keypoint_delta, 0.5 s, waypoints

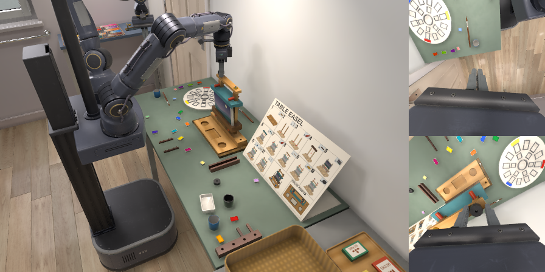R 54 616 1249, -1 100 1, 5 -1 100, 37. L -332 584 1596, 1 100 0, -99 1 -16, 2. Base. Camera 911, -2 62 79, 100 4 0

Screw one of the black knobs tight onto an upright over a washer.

R499500501555501529449501469 L500500502495500496504500498 B500500500
